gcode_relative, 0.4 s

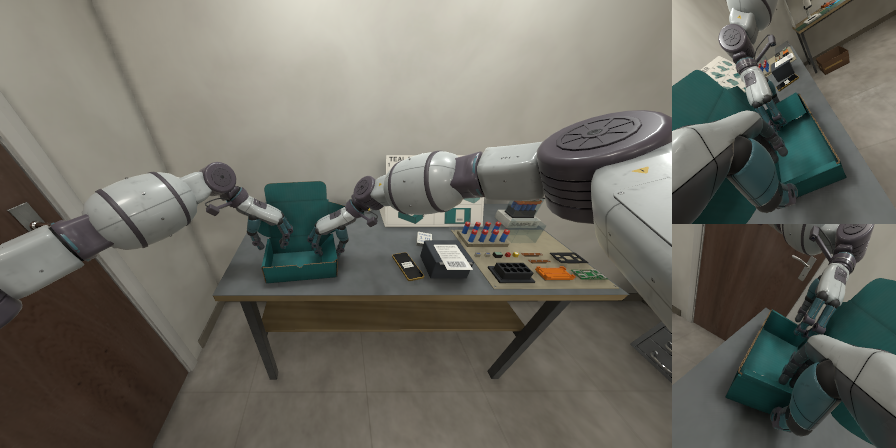R 827 25 42, 0 7 -100, 3 100 7, 41, tips 21 27 153, 30 86 154, 6 92 154. L 807 212 91, -1 3 -100, -23 97 3, 48, tips 21 -27 153, 30 -96 155, 6 -93 154. Base. Head 0 34. Camera 238 0 558, 83 0 -56, 0 -100 0

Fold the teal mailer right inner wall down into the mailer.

T1 G91 G1 X-0.7 Y-5.2 Z-10.2 A2.1 B-0.1 C0.8 S14.0
T1 M100 (thumb) -0.2 4.2 -0.7
T1 M100 (index) 0.0 -5.1 -0.6
T1 M100 (middle) 0.0 -3.8 -0.2
T2 G91 G1 X-18.0 Y-20.7 Z37.8 A-8.6 B-1.9 C-0.1 S49.1
T2 M100 (thumb) -0.1 3.5 0.1
M100 (base) 0.1 0.0 0.0
